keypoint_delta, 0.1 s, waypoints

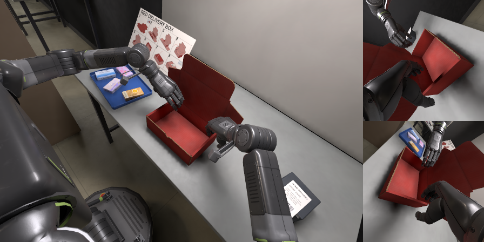R 181 514 338, 14 98 17, -48 -8 88, 42, tips 15 18 125, 21 75 125, 4 76 125, -12 76 121, -28 78 109. L 3 533 533, 29 92 24, -70 3 72, 85, tips 15 2 124, 21 -100 125, 4 -96 125, -12 -96 122, -28 -97 106. Base. Camera 635, 9 78 62, 99 -11 0

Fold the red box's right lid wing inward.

R533492485457505492486500494t500500500i500500500m500500500r500500501l500501500 L510481486482505493491507488t500500500i500502500m500500500r500499500l500500500 B500500500
